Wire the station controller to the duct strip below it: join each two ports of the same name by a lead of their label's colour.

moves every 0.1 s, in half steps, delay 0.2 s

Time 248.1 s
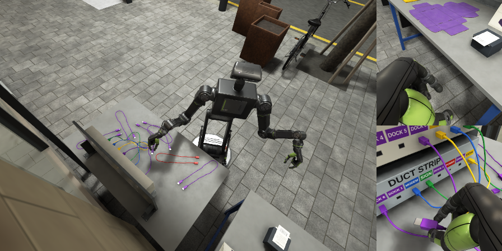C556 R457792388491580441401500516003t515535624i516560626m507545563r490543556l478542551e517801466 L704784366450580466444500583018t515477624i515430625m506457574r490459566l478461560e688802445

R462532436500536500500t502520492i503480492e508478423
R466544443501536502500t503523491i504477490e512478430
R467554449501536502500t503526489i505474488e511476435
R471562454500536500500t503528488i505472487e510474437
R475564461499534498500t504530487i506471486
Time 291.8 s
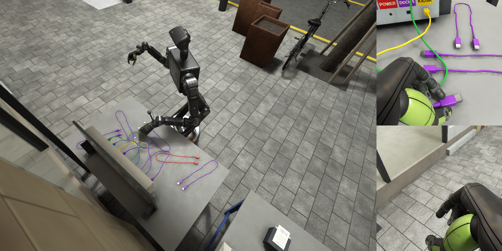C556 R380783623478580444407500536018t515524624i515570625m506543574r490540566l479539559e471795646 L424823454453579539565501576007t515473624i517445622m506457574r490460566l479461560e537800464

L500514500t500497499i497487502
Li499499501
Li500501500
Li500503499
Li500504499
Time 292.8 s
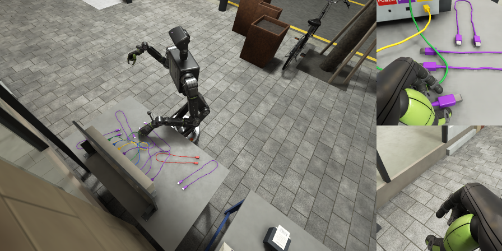C556 R379783623478580444407500536018t515524624i515570625m506543574r490540566l479539559e471795646 L424825453454580539565500576013t515472624i515432625m506457574r490460566l479461560e537800465

L508500498t501485496i502517495m500500497r500500497l500500497
L506498498500504500500t502475491i504525491l501500497
Lt502479492i504520492m500500497r500500497
Lt501487496i502512496m500500497r500500497l501499498
Lt500491498i501508498m500500497l501500498
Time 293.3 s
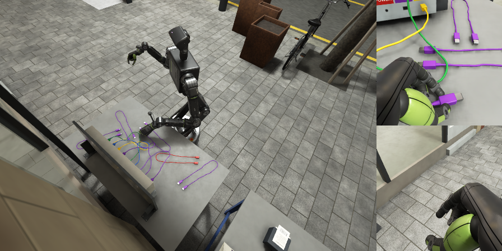C556 R379783623478580444407500536018t515524624i515570625m506543574r490540566l479539559e471795646 L426825453456580541568500573002t516466623i516441624m506457571r490460563l479461557e539799462

Lm500500497r500500497l500500498
Lt501491497m500500497l500500498
Lt502488497i502511497m500500497r500499497l500500498
L499494498
L500486500i502512496m500500497r500499498l500499498
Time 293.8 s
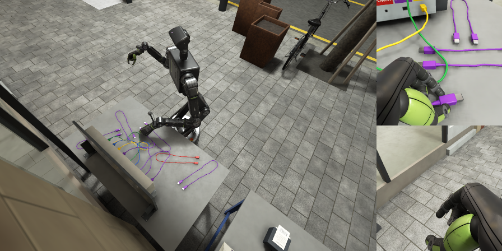C556 R379783623478580444407500536018t515524624i515570625m506543574r490540566l479539559e471795646 L426825453456580541568500573003t515466623i516440625m507456566r490460559l479460554e539799462

L502474499e499494488
L501462498e497492482
L499452498m500499499r500499499l500499499e493490483
L500446500e491490484
L502460499
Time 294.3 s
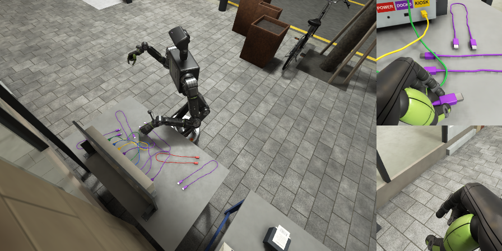C556 R379783623478580444407500536018t515524624i515570625m506543574r490540566l479539559e470795646 L426818453456580541568500573003t516466624i516440625m507456563r490459557l478459552e538797459

L502482499m500499500r499499499
hold
hold
L502492499500498500500
L504462501500488500500
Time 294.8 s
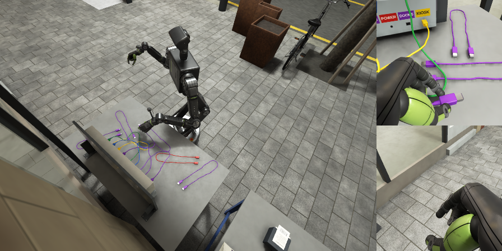C556 R379783623478580444407500536018t515524624i515570625m506543574r490540566l479539559e471795646 L426812453456580541568500573004t516466624i516440625m507455563r490457556l478458551e537796458

L509426502500476500500
L514402498500468500500t501487495i502513495
L518392491500464500500
L525394477500462500500t502484494i503516494
L529398463500462500500t502481493i503519492
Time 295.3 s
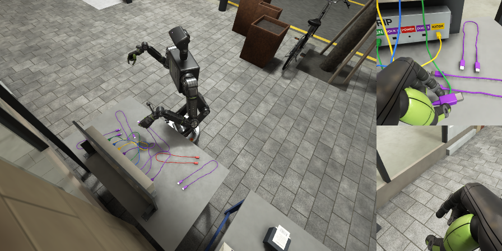C556 R379783623478580444407500536018t515524624i515570625m506543574r490540566l479539559e471795646 L428794452448580530551500586004t516466624i516441625m507455563r490457556l478458551e530798458

L535410447501462498500t503478492i504521491
L540422433501464498500t503475490i505524489
L543440422500464500500t503473488i505527487
L544458411500462500500e497474466
L546476404499462498500t503476490i504524489
